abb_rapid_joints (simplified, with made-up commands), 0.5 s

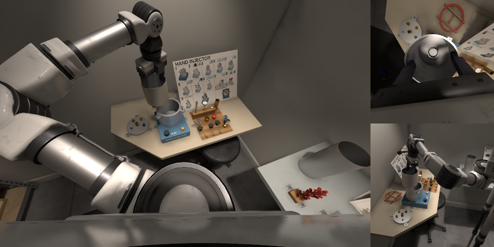R joints -71 112 77 109 76 95 88, 695 126 288, 11 14 -98, 79 -61 0, 82. Torso joints 647. Base. Head -1 55. Camera 242 -1 624, 57 -1 -82, -2 -100 0
MoveAbsJ [-71.3,111.8,77.0,108.6,75.5,95.2,88.0], v10, fine, tool0;
g_MoveTo 81.8;
Set_torso [646.8];
Set_base [0.0,0.0,0.0];
Set_head [-1.0,54.9];

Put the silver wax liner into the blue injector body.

MoveAbsJ [-67.8,112.0,78.1,113.4,75.2,93.5,80.1], v150, fine, tool0;
g_MoveTo 84.9;
Set_base [0.0,0.2,0.0];
Set_head [-1.1,54.9];
